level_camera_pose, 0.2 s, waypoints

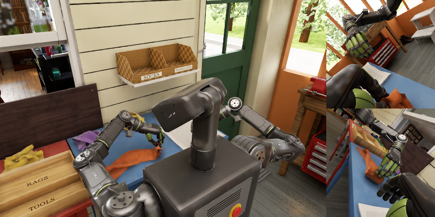R 174 634 921, -35 94 -5, -93 -35 -10, 48, tips 15 15 125, 21 78 126, 4 79 125, -12 79 121, -27 81 109. L -33 670 896, 31 95 4, -94 32 -11, 1, tips 14 -36 125, 22 -51 126, 5 -52 127, -12 -47 121, -28 -49 110. Base. Camera 1536, -1 46 89, 100 2 0
R544658480465594495407465490048t500500500i500500500m500500500r500500500l500500500 L492667474531595504406532489001t500500500i500500500m500500500r500500500l500500500 B500500500

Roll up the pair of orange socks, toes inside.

R544659480465594495407465490048i500500499m500501500l499500500 L489667474538593505408538490000t504466484i497520491m500512493
